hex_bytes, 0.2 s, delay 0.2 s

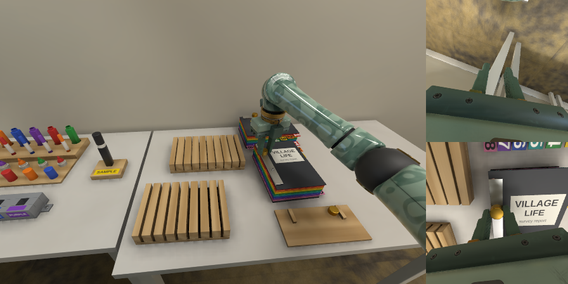R 174 398 482, 0 100 0, 95 0 31, 24. L -189 675 84, 18 96 24, -97 21 -13, 28. Base. Head -12 37. Camera 1337, 0 60 80, 100 0 0

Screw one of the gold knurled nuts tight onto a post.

7FD7FB8017E8803D1CD58800800800800800800BDA800800800800800
